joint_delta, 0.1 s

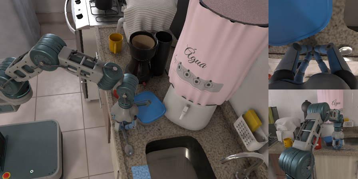R joints 37 -13 40 74 0 66 108, 624 -295 925, 0 0 -100, -68 -74 0, 15, tips 0 -19 158, 19 0 157, 0 16 156, -19 0 157. Torso joints 581. Camera 476 -796 1803, 21 60 -77, 97 -21 10

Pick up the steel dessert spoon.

R501514530454498517487508t500500499i500500500m500508504r500500500
